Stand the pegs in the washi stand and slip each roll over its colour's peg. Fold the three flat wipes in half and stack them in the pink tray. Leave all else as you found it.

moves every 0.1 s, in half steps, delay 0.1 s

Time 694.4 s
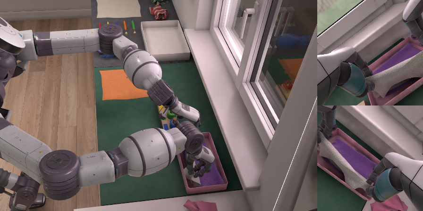C544 R541798465474596493593527525000t521551652i530570655m505568654e432729408 L539796516506600501400506495000t522450652i529431654m506434652e448744614

R494512500501500498500 L500502500
R496512499
R499512498501500498500 L500502500
R506508500503500497500 L502502501
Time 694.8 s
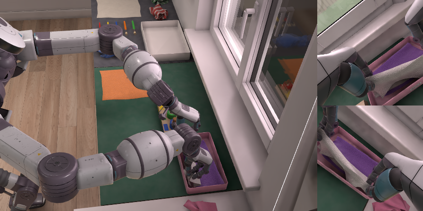C544 R540800465475597493593526526000t521551652i530570655m505568654e431730407 L539796516506600501400506495000t522450652i529431654m506434652e448744614

R514502502502500492500e502500501 L504504501
R518500503503500490500e500496500 L506504502
R520500504503500490500 L506504502
R522500503503500490500 L506504502501500498500
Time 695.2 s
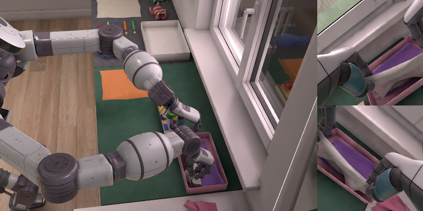C544 R544801466480598495594520526000t521551652i530570655m505568654e431730407 L540797516506600501400506495000t522450652i529431654m506434652e448745614

R524500503503500490500 L506504502
R522500503503500490500 L506506502
R522500505503500490500 L506506500501500498500
R522502505504500489500 L506506500
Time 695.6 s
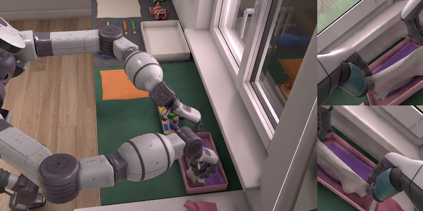C544 R549801466487599497596513526000t521551652i530570655m505568654e432732407 L541798516508600501400508495000t522450652i529431654m506434652e448746613

R522500505502500486500 L506504502499500498500
R522500503502500486500 L506506502499500498500
R522500505504500487500 L506506502
R520500502504500489500 L506506502501500496500
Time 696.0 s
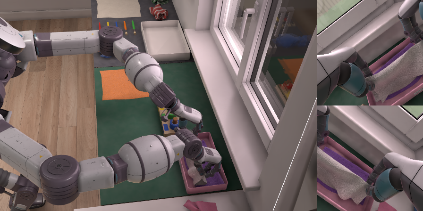C544 R555801467497600499596504526000t521551652i530570655m505568654e432734407 L542799517509600501401509495000t522450652i529431654m506434652e448747613

R520500502504500489500e500500500 L506504502
R518500501504500489500 L504504501
R514500502503500490500 L504504501
R508504500
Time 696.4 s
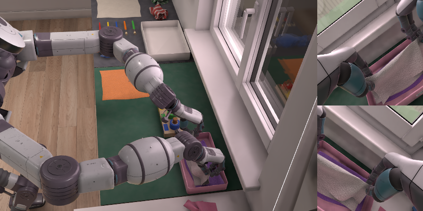C544 R559801468504600502596496527000t521551652i530570655m505568654e431734407 L544800517510599501401510495000t522450652i529431654m506434652e448747613

hold
hold
hold
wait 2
R500500500 L500500500
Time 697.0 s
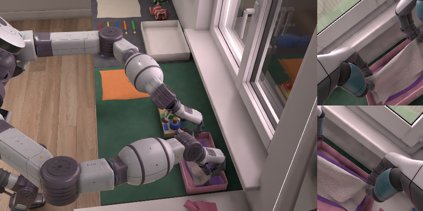C544 R559801468505600502596495526000t521551652i530570655m505568654e432734407 L544800517511599501401511495000t522450652i529431654m506434652e448747613

R500502500501500498500 L502502501501500498500
R502508501501500496500 L508508502499500496500
R502514501502500494500 L512514502499500496500
R502518501502500492500 L516518503501500496500
R502518499502500492500 L514518502501500496500
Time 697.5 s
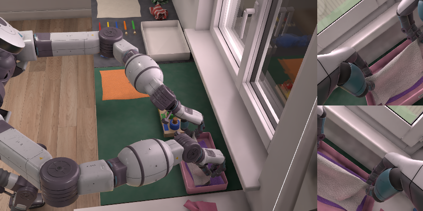C544 R560803468508600503596492526000t521551652i530570655m505568654e431736406 L546802517513599501401513495000t522450652i529431654m506434652e448749613

R504518499502500492500 L514518502499500496500e501504498
R504518501502500492500 L514516502499500496500
R503518503502500492500 L516516503500500494500
R506518502502500494500 L514518502500500494500
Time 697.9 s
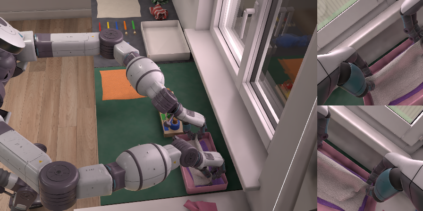C544 R561807468513599504595486526000t521551652i530570655m505568654e430739404 L549806518516599501401516495000t522450652i529431654m506434652e448750612

R506518500502500494500 L514520502500500494500
R508518500502500492500 L514518502
R508516500502500492500e502504501 L514518502502500494500
R506514502502500494500 L512516502500500494500
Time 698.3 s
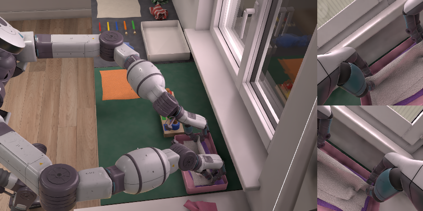C544 R562810469518598506595481526000t521551652i530570655m505568654e430741404 L552809518519598501402520495000t522450652i529431654m506434652e448753611

R506514502500500494500 L512516502500500494500
R504512501 L510512503
R502506499501500498500
hold
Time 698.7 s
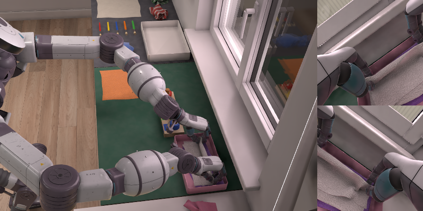C544 R564813469521598506594478526000t521551652i530570655m505568654e430742404 L555813519523597502403523496000t522450652i529431654m506434652e448755611

hold
hold
Rt501508497i500493497 Lt501493498i500507498
Rt501499500i500498499m501502500 Lt500501499i500500499m500496501
Rt500490501i500505500m500507500 Lt500509501i501494500m500490502
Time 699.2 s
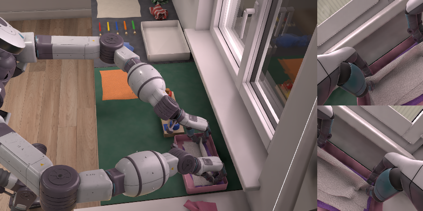C544 R564813469522597506594478526000t521551652i530571654m506569654e430742404 L555812519523597502403523496000t522451652i529431654m506433653e448755611

Rt500487501i500507500m500509500 Lt500511502i501491501m500489502
Rt500488501i500507500 Lt500510502m500493501
Rt500495501
Ri500501500 Lt500502500
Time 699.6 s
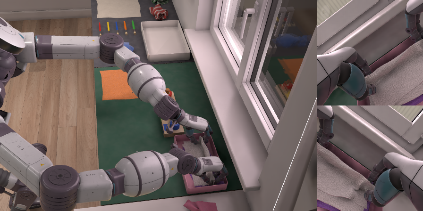C544 R564813469522597506594478526020t521538653i530578654m506578654e430742404 L555812519523597502403523496019t522462653i530423655m506422655e448755611

hold
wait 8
R500496500 L500496500
R500488500 L500488500
R500478500 L500480500499500502500
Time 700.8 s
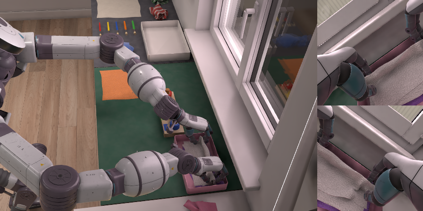C544 R564812469522597506594478526020t521538653i530578654m506578654e430742404 L555811519523597502403523496019t522462653i530422655m506422655e448754611

R500474500499500502500 L499474498e502480499
R498472499499500504500 L498472499499500502500
R496472499 L496472499
R494472498499500504500 L494472500501500504500
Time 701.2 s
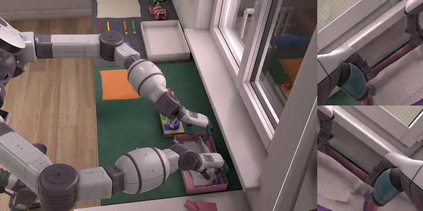C544 R563806469520598506594479526020t521538653i530578654m506578654e429739404 L554806518522598501402522495019t522462653i530422655m506422655e448751611

R490474497499500504500 L490474499500500506500
R490474497499500504500 L490476499
R490474497498500506500e498480499 L490476499501500504500
R490474499e498476499 L490474499501500504500
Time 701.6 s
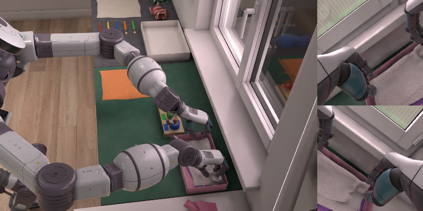C544 R561801468517598505595482526020t521538653i530578654m506578654e429736403 L552801518518598502402518496019t522462653i530422655m506422655e448748612

R488474498499500504500e497482497 L490472499499500504500
R489476496498500506500 L490476499498500506500
R492480498 L492482500
R496486499 L496486501501500502500
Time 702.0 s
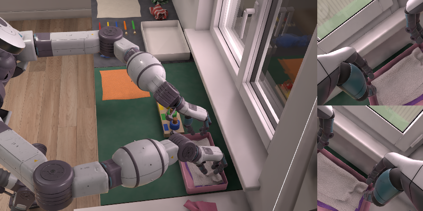C544 R559795467514599504595485526020t521538653i530578654m506578654e428733402 L550795518515599501401515495019t522462653i530422655m506422655e448745612

R498494499499500502500
hold
hold
hold
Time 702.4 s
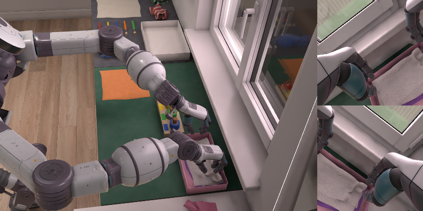C544 R558795467513599504595486526020t521538653i530578654m506578654e428733402 L549795518515599501401515496019t522462653i530422655m506422655e448745612

R500502500500498500500t500498500i500502501m500502501
R499502502500494500500
R499504504500488500500i500501500
R499504504499484502500
R498506506499478502500
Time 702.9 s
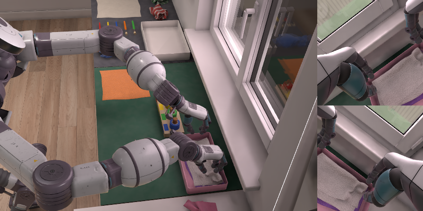C544 R558795468513599504594486532023t521536654i530579655m506580655e428734402 L549795518515599501401515496019t522462653i530422655m506422655e448745612

R497506510499472502500
R495510509499468502500
R497508510499466502500e506522508
R498510508499466502500e509524511
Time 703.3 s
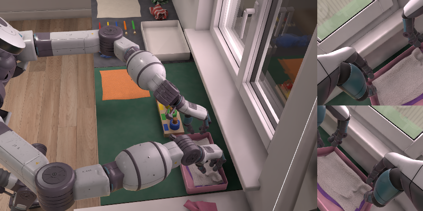C544 R557797470511599506585488552023t521536653i530579655m506580655e429739404 L549795518515599501401515496019t522462653i530422655m506422655e448745612

R497508510499466502500e514524517 Le501494498
R495512509499466502500e519524520
R496508511499466502500
R497512510499466504500
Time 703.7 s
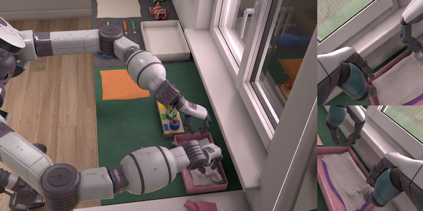C544 R557798472508599507569489572023t521536654i530579655m506580655e433744407 L549794518515599501401515495019t522462653i530422655m506422655e448744612

R497510510499466504500
R496510511499466502500
R497512510499466502500
R495512509498466501500
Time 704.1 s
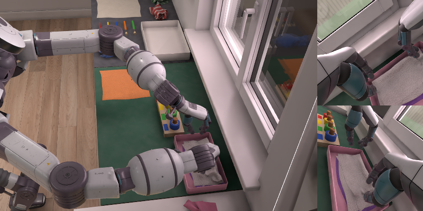C544 R556801474505600508548490587023t521536654i530579655m506580655e438749415 L549795518515599501401515495019t522462653i530422655m506422655e448744612

R495514511498466501500
R495514511498468501500e530504545
R495516511498468501500e531502549
R498514508498468501500e529504555
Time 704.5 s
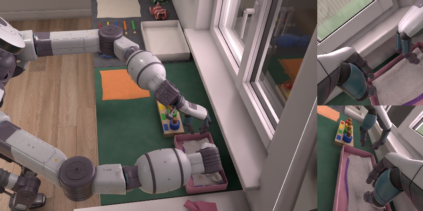C544 R554804476503600508525492596023t521536654i530579655m506580655e443751424 L549795518515599501401515495019t522462653i530422655m506422655e448744612

R498516508499470502500e529506557
R496522507499478502500
R496528505498486501500
R499530502
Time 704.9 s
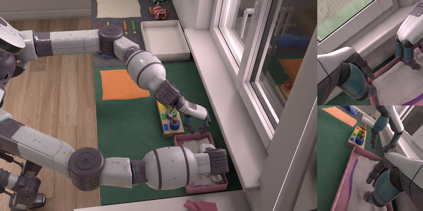C544 R554808478501600508506492599023t521536654i530579655m506580655e447753433 L549795518515599501401515495019t522462653i530422655m506422655e448744612

R500526500
hold
R500504500
hold
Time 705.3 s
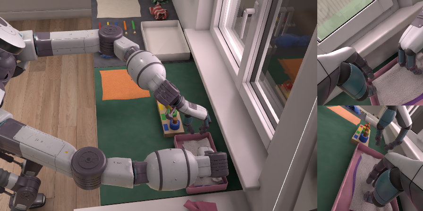C544 R554812478501600507505493600023t521536654i530579655m506580655e447754434 L549795518515599501401515496019t522462653i530422655m506422655e448744612

hold
R504504501
R506510502
R506514502498500499500
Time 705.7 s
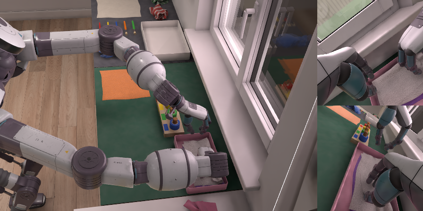C544 R554813478501600507505493600023t521536654i530579655m506580655e448755435 L549795518515599501401515496019t522462653i530422655m506422655e448744612

R504514499
R502514499
R502514501
hold
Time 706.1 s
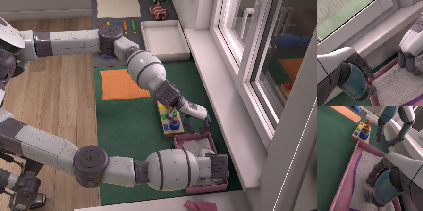C544 R555816478501600507505493600023t521536653i530579655m506580655e448756437 L549795518515599501401515496019t522462653i530422655m506422655e448744612

hold
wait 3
Rt500503500i500498500m500497500
Rt500506500i500495500m500494500
Rm500494499
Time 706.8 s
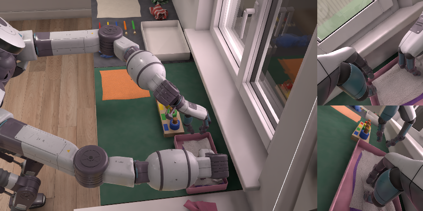C544 R555816478501600506505494600021t521537654i530578655m506578655e448756437 L549795518515599501401515496019t522462653i530422655m506422655e448744612

Rt500506500i500495500m500494499
Rt500505500i500495500m500494500
R500504500t500506500i500495500
Rt500506500i500494500m500495500
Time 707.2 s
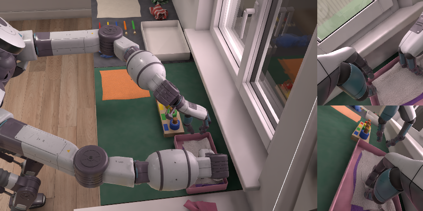C544 R555816478501600506505494600007t521544654i530572655m506570655e448756437 L549795518515599501401515496019t522462653i530422655m506422655e448744612

Rt500506500i500494500m500494500
Rt500507500i500494500m500494500
Rt500506499i500493499m500494499
Rt501507498i499496499m500497499
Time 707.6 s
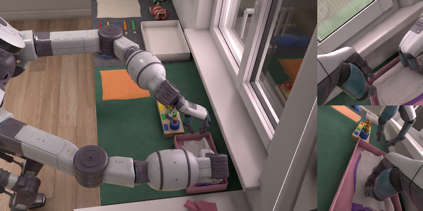C544 R555816478501600506505494600000t521547655i530567656m505565656e448756437 L549794518515599501401515496019t522462653i530422655m506422655e448744612

Rt501513496i499492497m501495498
Rt502518495i499490496m501494497
Rt502519494i499489496
hold
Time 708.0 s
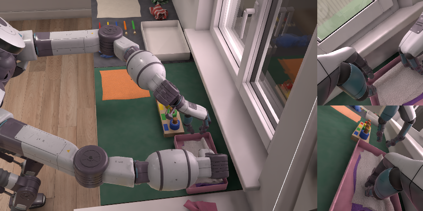C544 R555816478501600506505494600000t521548655i530566656m506564656e448756437 L549794518515599501401515496019t522462653i530422655m506422655e448744612

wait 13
R500500500
R500496500
R500494500
R498492499
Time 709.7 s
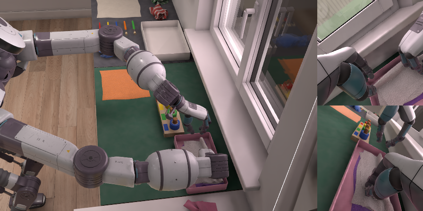C544 R555815478501600506505494600000t521548655i529566656m506564655e448756436 L549795518515599501401515495019t522462653i530422655m506422655e448744612

R494492498
R492494498500504500500
R492498498500506500500
R490500497500504500500
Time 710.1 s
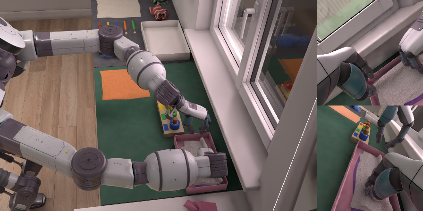C544 R553814478501600506507494600000t521548655i529566656m506564655e447755432 L549795518515599501401515496019t522462653i530422655m506422655e448744612

R490500497500504500500
R492500498502504501500
hold
R498500499
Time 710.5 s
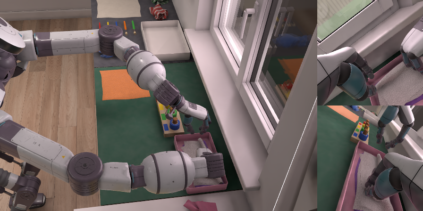C544 R552814477501600507509493599000t521548655i529566656m506564655e445756428 L549795518515599501401515496019t522462653i530422655m506422655e448744612

hold
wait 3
R499502502500504500500
R499506504500506500500e493494488
R501506504500508500500
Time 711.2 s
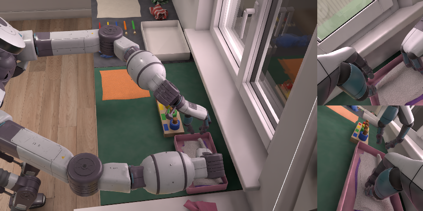C544 R552814478501600507511493599000t521548655i529566656m506564655e444756427 L549795518515599501401515496019t522462653i530422655m506422655e448744612

R500504506500510500500
R500504508500512500500
R500502508500514500500
R500500508500516500500
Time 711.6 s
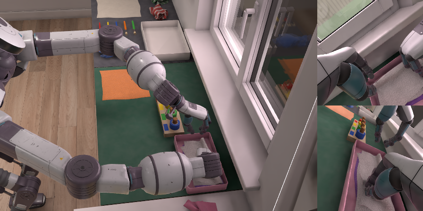C544 R552815479501600506519494598000t521548655i529566656m506564655e443755424 L549795518515599501401515496019t522462653i530422655m506422655e448744612

R500500508501516498500
R500500508501512498500
R499500504500508500500
R501500502i500489496
